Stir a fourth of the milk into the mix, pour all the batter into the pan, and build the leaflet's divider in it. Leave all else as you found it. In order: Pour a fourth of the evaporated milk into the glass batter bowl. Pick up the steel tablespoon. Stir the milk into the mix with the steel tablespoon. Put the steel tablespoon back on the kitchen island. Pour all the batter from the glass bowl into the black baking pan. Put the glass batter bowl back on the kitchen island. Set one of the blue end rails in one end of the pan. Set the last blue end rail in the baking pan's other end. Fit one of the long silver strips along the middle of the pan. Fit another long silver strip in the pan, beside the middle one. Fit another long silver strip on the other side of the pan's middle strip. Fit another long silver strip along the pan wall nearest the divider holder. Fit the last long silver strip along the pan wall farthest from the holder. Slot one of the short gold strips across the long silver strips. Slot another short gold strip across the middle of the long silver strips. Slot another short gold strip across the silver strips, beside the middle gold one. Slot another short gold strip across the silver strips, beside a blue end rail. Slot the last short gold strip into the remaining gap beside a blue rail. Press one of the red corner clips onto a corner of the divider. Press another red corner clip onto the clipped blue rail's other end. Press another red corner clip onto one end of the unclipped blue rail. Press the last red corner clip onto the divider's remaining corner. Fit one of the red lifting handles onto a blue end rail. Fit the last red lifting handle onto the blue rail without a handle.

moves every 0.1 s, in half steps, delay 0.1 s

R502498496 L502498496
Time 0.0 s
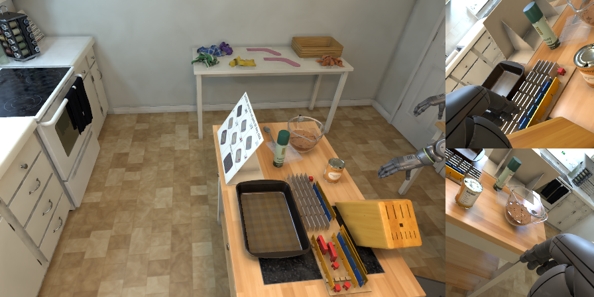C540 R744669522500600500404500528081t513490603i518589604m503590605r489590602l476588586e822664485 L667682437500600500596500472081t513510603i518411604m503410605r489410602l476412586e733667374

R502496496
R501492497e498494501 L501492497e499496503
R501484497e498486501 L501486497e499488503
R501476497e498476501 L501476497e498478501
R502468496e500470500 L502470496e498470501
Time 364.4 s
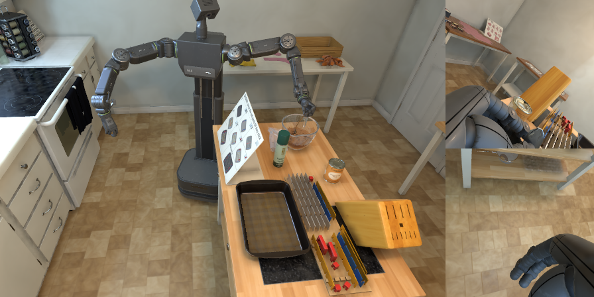C540 R350733568463585536563552442030t513518605i520560605m505561605r492534555l482533550e363655631 L614695563447520418416497554000t513466603i520457605m505458605r491464547l482464543e600638663

L405500517m499515491
L405500483
L414500454t504468480i493522486m498516489
L437500431
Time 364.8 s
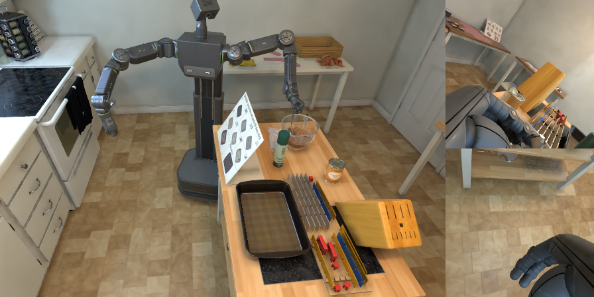C540 R350733568463585536563552442030t513518605i520560605m505561605r492534555l482533550e363655631 L600695568447520418416497554000t510465603i520459605m506456606r491464547l482464543e599636668

L466498415
L499498410
L532498414
L559498431
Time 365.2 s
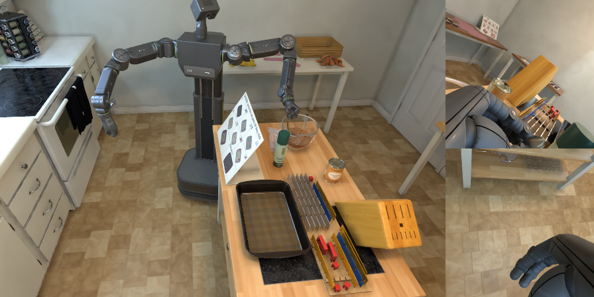C540 R350733568463585536563552442030t513518605i520560605m505561605r492534555l482533550e363655631 L592695554446520418416497554000t509465602i520458605m505456605r491464547l482464543e600641660

L581496456
L593496487t505468480i493524484m499514492
L593498520
L582498551i492526484m499512494
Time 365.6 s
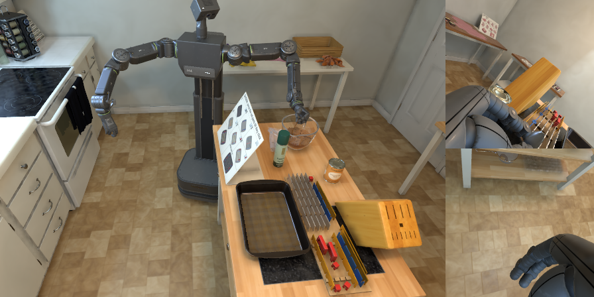C540 R350733568463585536563552442030t513518605i520560605m505561605r492534555l482533550e363655631 L604695545446520418416496555000t512466603i520456606m505458604r491464547l482464543e601646654

L560498577
L532498593
L498498598
L468498590m499512491e489468559
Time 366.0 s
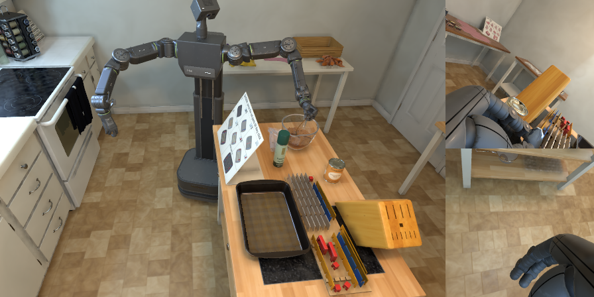C540 R350733568463585536563552442030t513518605i520560605m505561605r492534555l482533550e363655631 L616695555446520418416497554000t513466603i520456606m505459605r491464547l482464543e601642659

L438498574e489474556
L416500549m499515489e490484546
L404500518
R499500502 L403500485
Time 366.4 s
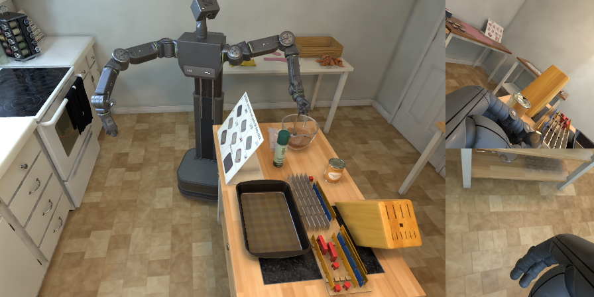C540 R350733568463585536563552442030t513518605i520560605m505561605r492534555l482533550e363655631 L608695568447520418416497554000t510465603i520459605m505456606r491464547l482464543e599637669

L416498453t507469481i493522485m499518487
L438498429
L467498413500502500500
L498498409
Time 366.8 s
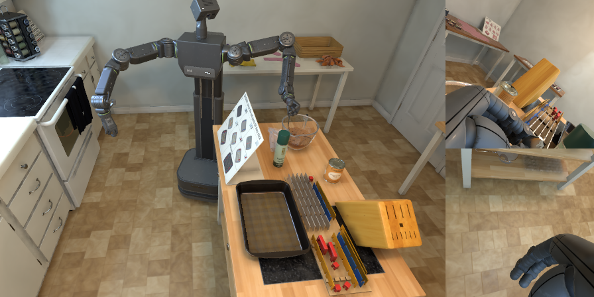C540 R350733568463585536563552442030t513518605i520560605m505561605r492534555l482533550e363655631 L593695562447520418416497554000t509465602i519459605m505455606r491464547l482464543e600639666

L529498415
L558498433t508469481i493524484m499517489
L581498456m499516491
L593498487
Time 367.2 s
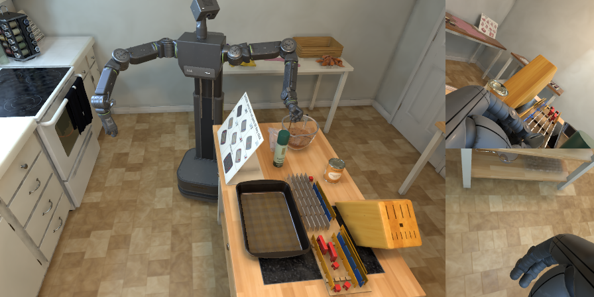C540 R350733568463585536563552442030t513518605i520560605m505561605r492534555l482533550e363655631 L596695547446520419417497555000t511466603i520457605m505457604r491464547l482464543e601645656

L593496520i492526483m499513493
L582496551
L560498577
L532498593
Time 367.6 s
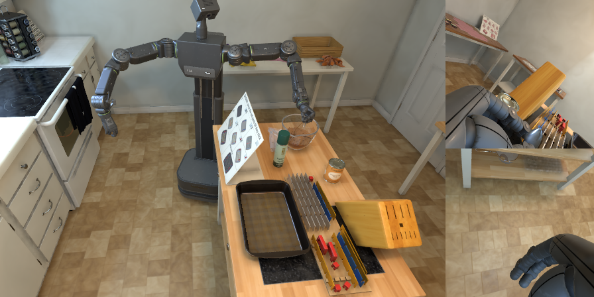C540 R350733568463585536563552442030t513518605i520560605m505561605r492534555l482533550e363655631 L612695548446520418416497555000t514466603i520456606m505460604r491464547l482464543e601646656

L498498598e492468559
L468498590
L438498574m499513490
L418498548
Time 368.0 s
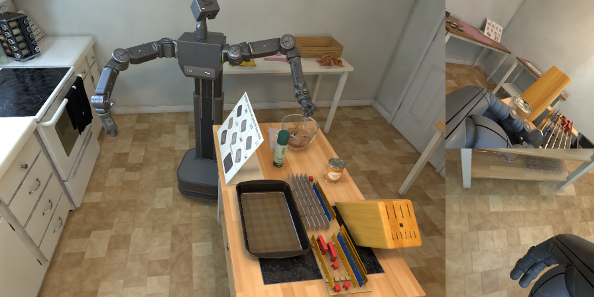C540 R350733568463585536563552442030t513518605i520560605m505561605r492534555l482533550e363655631 L614695563446520418416497554000t513466603i520457605m505458606r491464547l482464543e600640665

L404500518m498516488
L403500485
L414500454
L437498431t509469481m498518487
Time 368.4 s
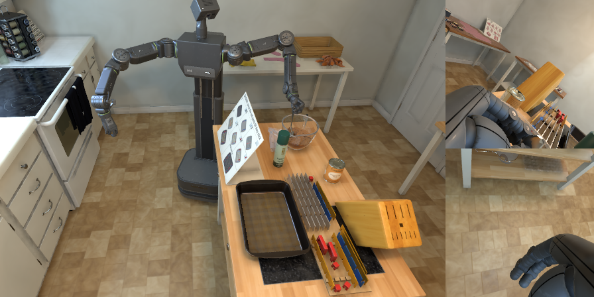C540 R350733568463585536563552442030t513518605i520560605m505561605r492534555l482533550e363655631 L599695568447520418416497554000t510466603i520460604m506456606r491464547l482464543e599638671

L467498413
L499498410
L532498414
L559498431t509467480i493523484m499516490
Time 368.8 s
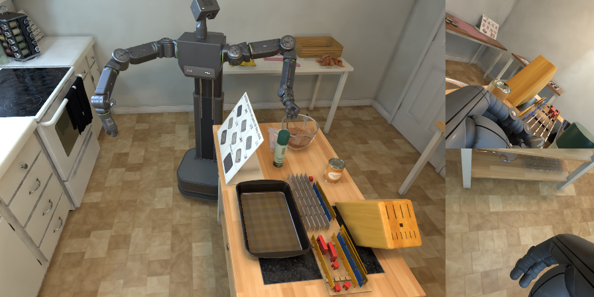C540 R350733568463585536563552442030t513518605i520560605m505561605r492534555l482533550e363655631 L592695554446520418416497555000t510466603i520459605m505457604r491464547l482464543e601642661

L581496456m499514492
L593496487
L595498521i493525483m499511494
L583498552
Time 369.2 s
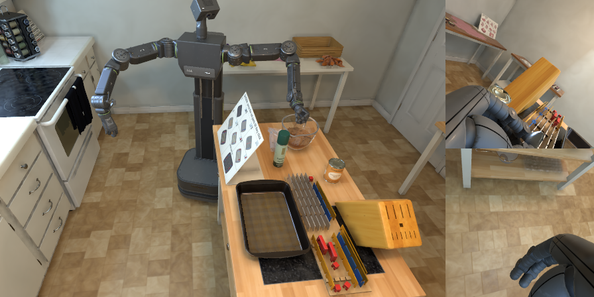C540 R350733568463585536563552442030t513518605i520560605m505561605r492534555l482533550e363655631 L604695545445520419417497555000t513467603i519457605m504460603r491464547l482464543e601647655

L560498577
L530498592e495474553
L498498598
L468498590
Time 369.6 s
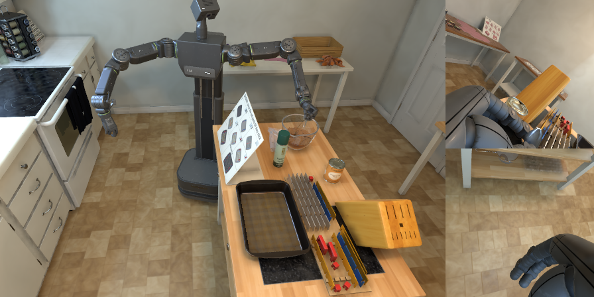C540 R350733568463585536563552442030t513518605i520560605m505561605r492534555l482533550e363655631 L616695555446520418416497555000t515467603i520457605m506460604r491464547l482464543e601644661

L438498574
L417498547t504466479m498512491
L402498517
L403500485t506466480m498514490
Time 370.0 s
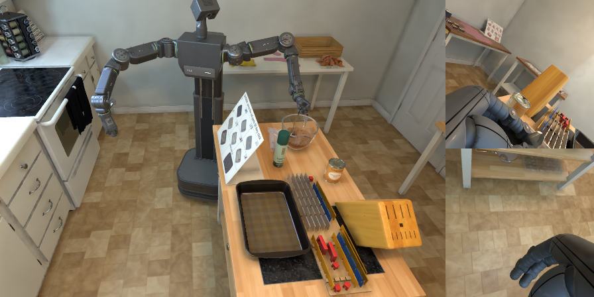C540 R350733568463585536563552442030t513518605i520560605m505561605r492534555l482533550e363655631 L608695568447520418416497554000t512467603i519459604m506458605r491464547l482464543e599639671

L415500455
L437500447
L462500462
hold
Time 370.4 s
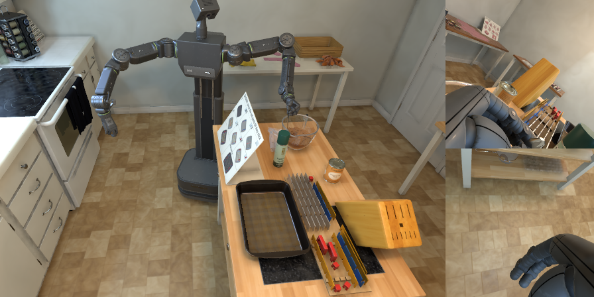C540 R350733568463585536563552442030t513518605i520560605m505561605r492534555l482533550e363655631 L593695563446520418416497554000t510467603i519460604m505457605r491464547l482464543e600641668

hold
hold
L499498502t510466479i494522485m499516490
hold
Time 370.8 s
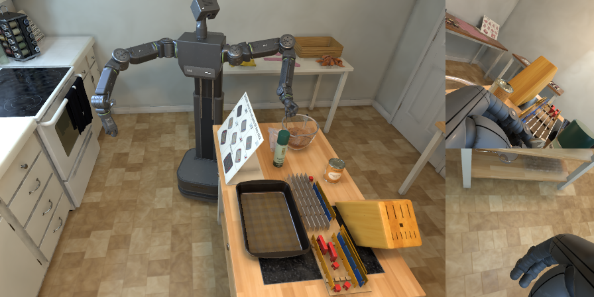C540 R350733568463585536563552442030t513518605i520560605m505561605r492534555l482533550e363655631 L591695561446520418416497554000t510467603i519460604m505457605r491464547l482464543e600641667

hold
hold
hold
hold
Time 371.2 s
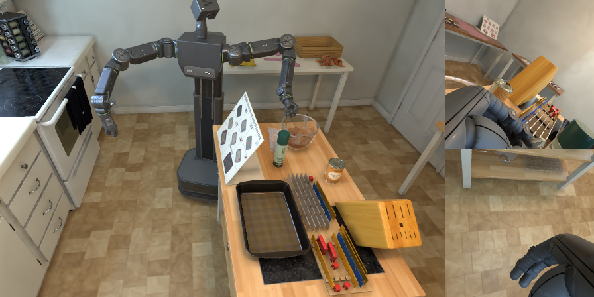C540 R350733568463585536563552442030t513518605i520560605m505561605r492534555l482533550e363655631 L591695560446520418416497554000t511467603i519460604m505457605r491464547l482464543e600641667

hold
hold
hold
hold
